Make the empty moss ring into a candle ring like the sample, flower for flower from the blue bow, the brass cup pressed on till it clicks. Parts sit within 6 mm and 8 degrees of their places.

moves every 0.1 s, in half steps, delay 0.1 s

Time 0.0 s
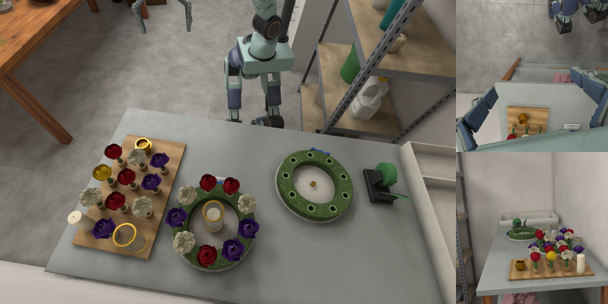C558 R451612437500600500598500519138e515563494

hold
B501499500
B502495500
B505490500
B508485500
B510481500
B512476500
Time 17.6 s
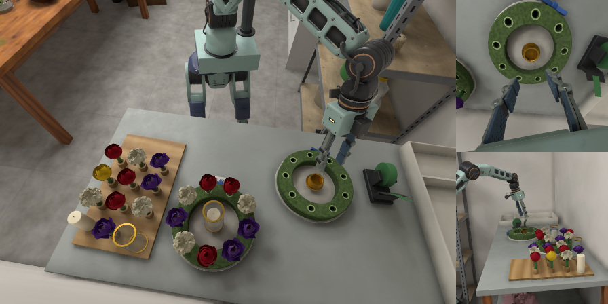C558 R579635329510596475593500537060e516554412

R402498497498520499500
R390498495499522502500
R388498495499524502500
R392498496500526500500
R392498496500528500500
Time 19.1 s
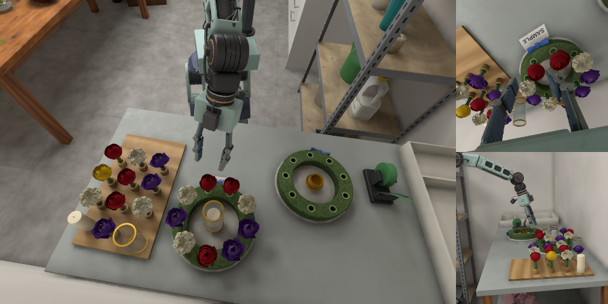C558 R493634326488595471592500461060e491538428

R393500495499530502500
R392502496499530502500
R392500496499528502500e471512491
R392500496497528503500e469514487
R393504495497526503500
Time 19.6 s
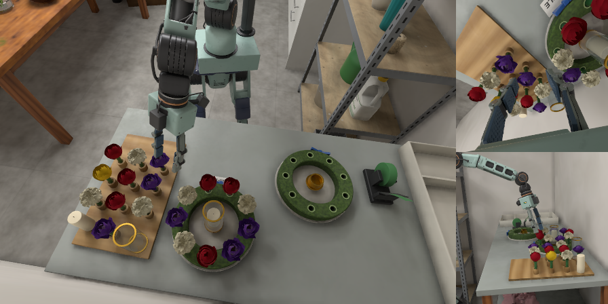C558 R464634325480595475578500437060e484540426

R396510495499522502500
R408516497499518502500
R423522497500514503500
R449524498500510503500
R473524498499506502500
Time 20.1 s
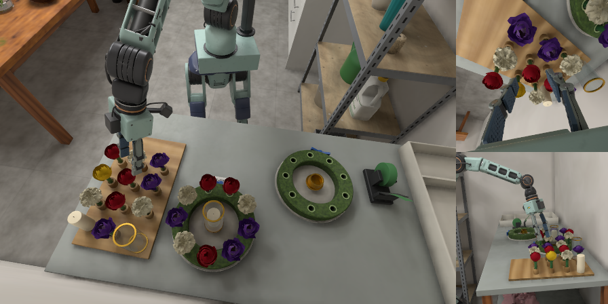C558 R440638324474594478565501424060e477545421

R490514499
R499506502
R500502500500500500500
hold
hold
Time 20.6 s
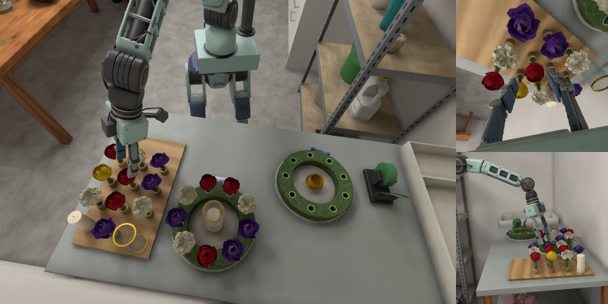C558 R437641323473594478564500423060e476547419

R492514488
R484530478
R483546477
R489548482
R495540490
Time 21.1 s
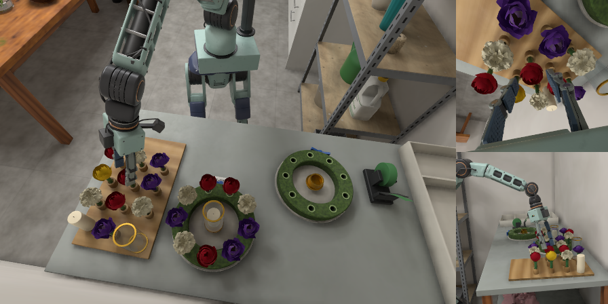C558 R435648319474594479564500423060e474552415

R500530497
R502514501
hold
hold
R500500500500500500487
hold
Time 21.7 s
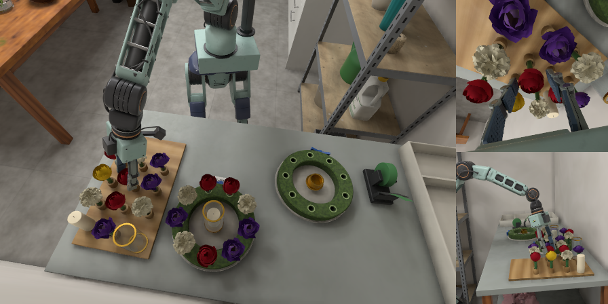C558 R434653319473594478564500423060e473554413

hold
hold
hold
hold
R498482499
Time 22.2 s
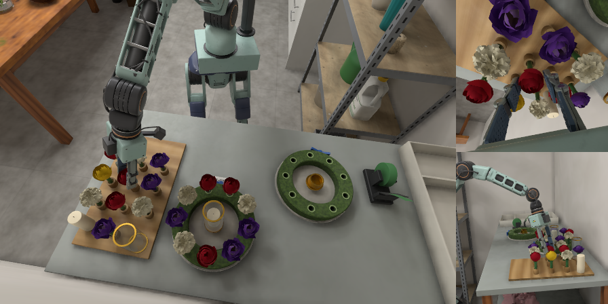C558 R434653319473594478564500423048e473554413

R498468499
R500474500
R502492501
hold
hold
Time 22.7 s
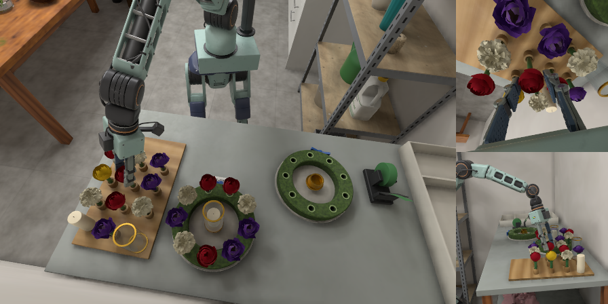C558 R434649319473594478564500423048e473553414

R500476500
R502452501
R506434502500498500500
R513430503500496500500
R522434506500494500500
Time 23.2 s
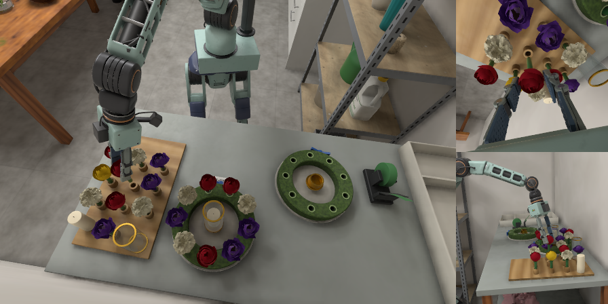C558 R435638319474594478565500424048e474550416

R529440506500494500500e506478524
R536452507500494500500
R542462510500492500500
R555470513501492498500
R563476515501492498500
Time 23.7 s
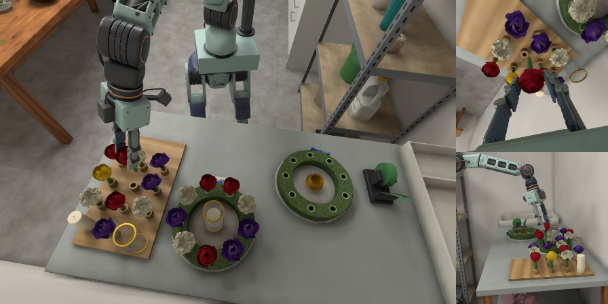C558 R445624321475594476570500428048e477544422

R569486515500490500500
R572496518500488500500
R581504520500488500500
R586510519501486498500
R597514523501484498500
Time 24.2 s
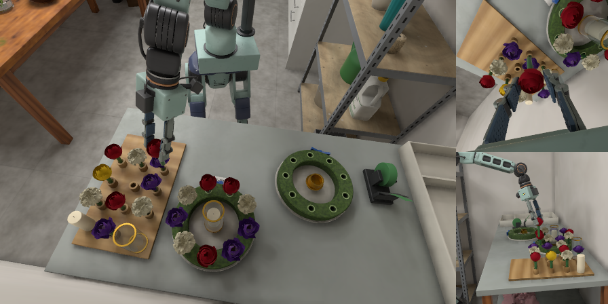C558 R465622326478594474576500436048e485538429

R601516524500482500500
R601516524500482500500
R602516525501482498500
R602516525501482498500
R601516524501482498500
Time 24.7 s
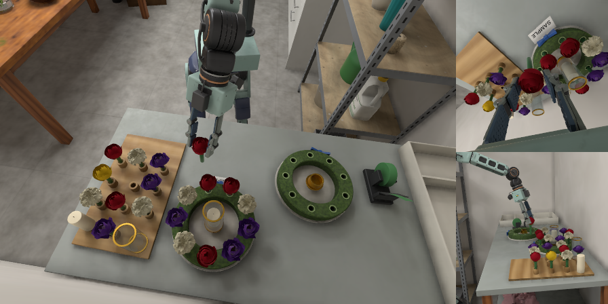C558 R492627333483594470586500449048e492534435

R602516523500480500500
R604516524500480500500e517496504
R600516526501482498500e516498500
R601518524501482498500e520502499
R604518524501482498500e524504497
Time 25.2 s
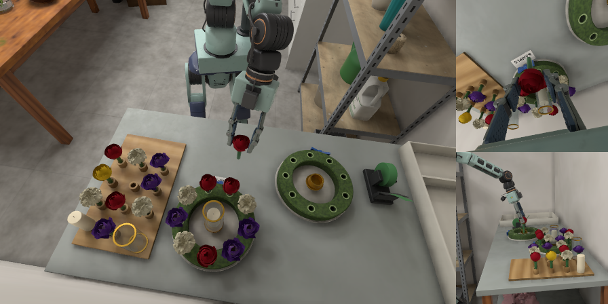C558 R520631339488594468594500465048e498532437

R605516525500480500500e525504495
R601516524500482500500e526506491
R598518524501484498500e528508490
R601516524501484498500e530510487
R602516525498484499500e532514485
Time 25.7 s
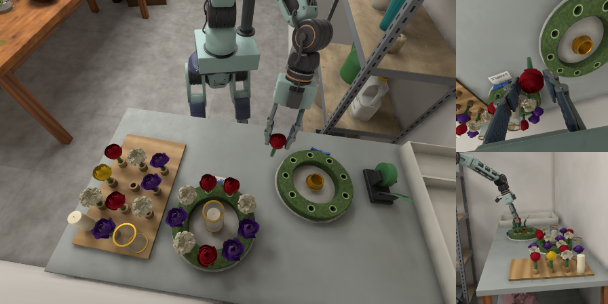C558 R545635345493594467598500480048e506534435

R604516524498484499500
R599518523500486500500
R597516523500488500500
R588514521500490500500
R565510517500492497500
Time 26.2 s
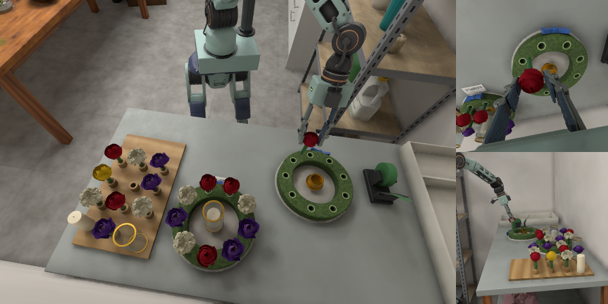C558 R575640352497594466600501494048e516539431

R540506509
R519502503
hold
R499500502500500500500
hold
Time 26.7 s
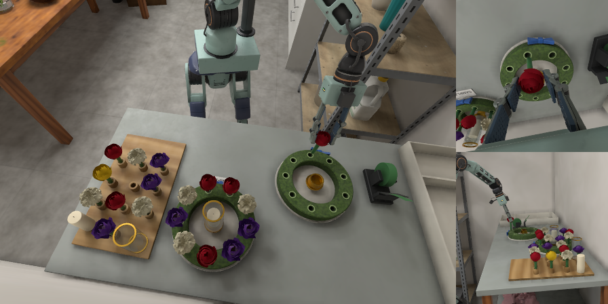C558 R583641354499594466600500496048e521541429

R500502500
R498514499
R496530499
R497540500499500502500
R499542502
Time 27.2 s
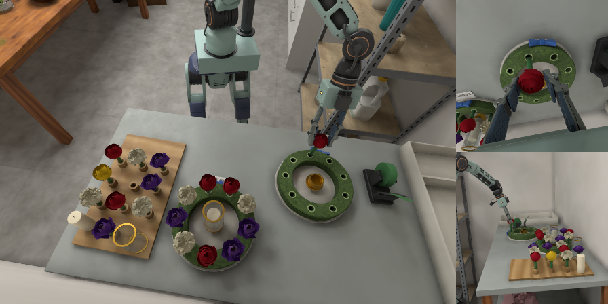C558 R582645354499594466600500496048e521542428

R500534500
R500524500
R500514500
hold
R500502500
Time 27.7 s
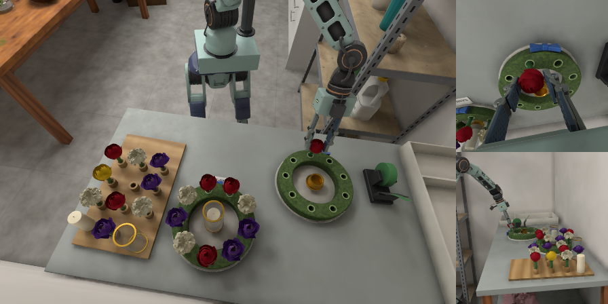C558 R582652354498594465600500496048e524544426

hold
R500502500500500500508
hold
hold
hold
hold
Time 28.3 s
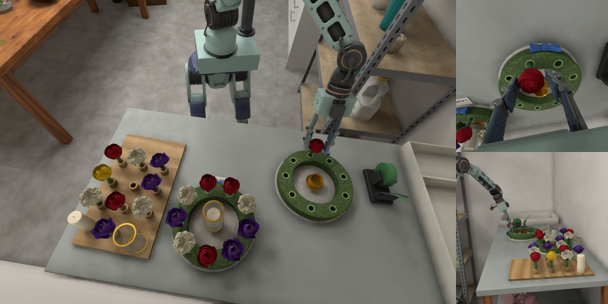C558 R582653354498594465600500496056e524544426

hold
hold
hold
R499476502
R497454500
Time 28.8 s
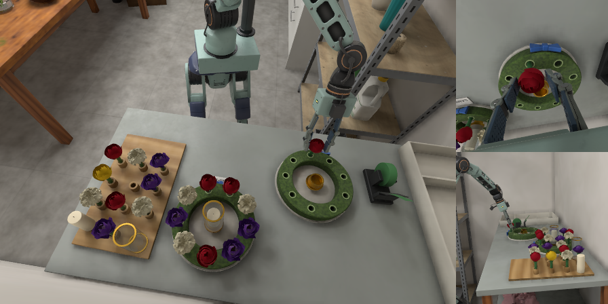C558 R582652354498594466600500496056e524544426

R487444499
R474450496502502501500
R457460495502504501500
R441470494500508500500e464478517
R423482494500512500500
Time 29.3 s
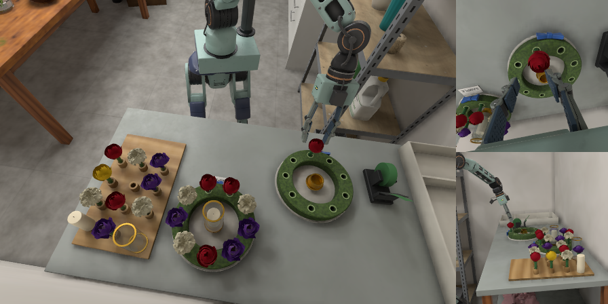C558 R575639353498594466600501494056e518539431

R407490491500514500509
R397498490500518500500
R393502489500520500500
R390504489502522501500
R394504490502522501500
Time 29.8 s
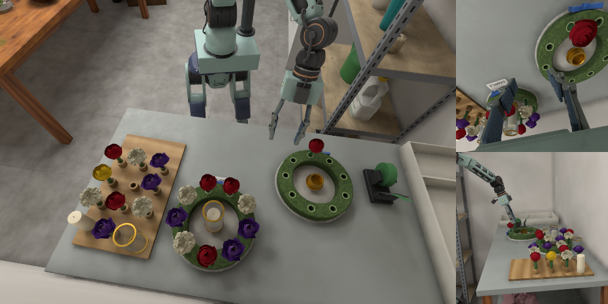C558 R549638351493594466598500479065e508533438

R389504491502524501500
R390502489500524500500
R393504489500524500500
R393504492500526503500
R390504489500526503500
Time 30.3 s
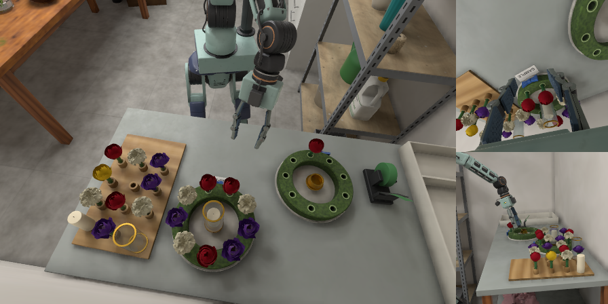C558 R519639348486594469591500457065e501531441

R393504489500526500500
R390504489500526500500e471502494
R393502489499524502500
R390504489499524502500
R393504489500524500500
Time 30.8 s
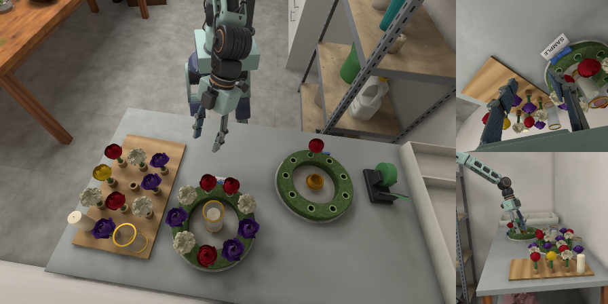C558 R489640345478594473578500437065e495531440

R392504491502524501500
R390504489502522501500
R392504491499520502500
R392504491499518502500
R397502490499516502500
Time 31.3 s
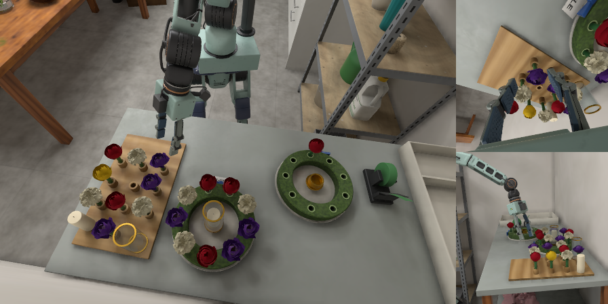C558 R462641343474594478564500424065e488534435

R410502491500514500500
R430502495500510500500
R453502496
R479502497
hold
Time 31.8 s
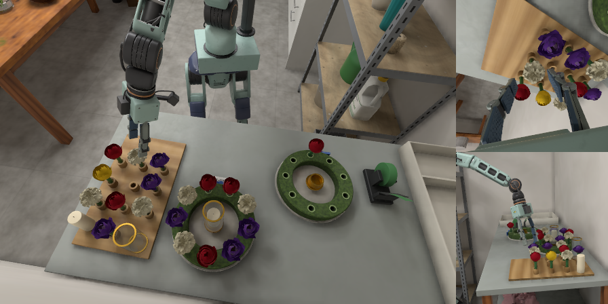C558 R440642341472594481556500417065e481538431

hold
hold
R492514491499502502500
R486530483e486518477
R486546483
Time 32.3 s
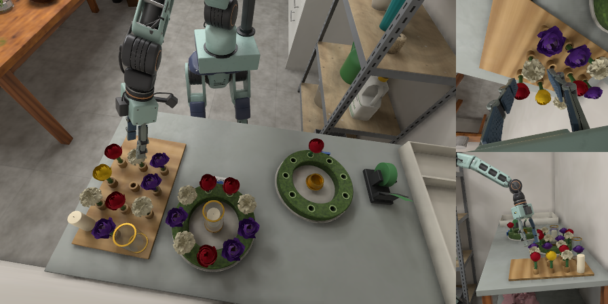C558 R439643340471594481555500417065e480538429

R489548488
R495538493
R500528497
R500514500
hold
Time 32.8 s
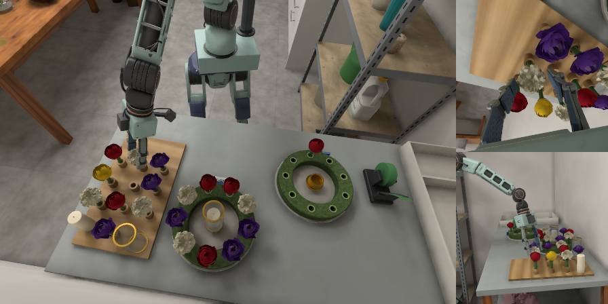C558 R437653337471594481555500417065e478543423

hold
R500500500500500500487
hold
hold
hold
hold
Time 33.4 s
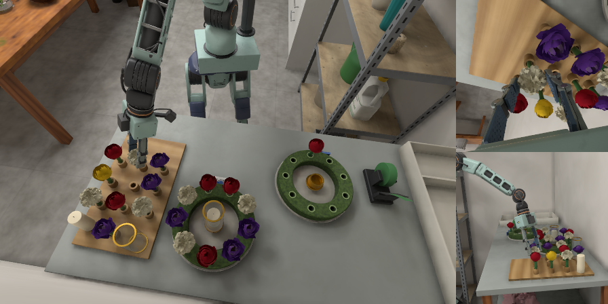C558 R437654337471594481555500417055e478543423

hold
R500482500
R500468500
R500474500
R500490500
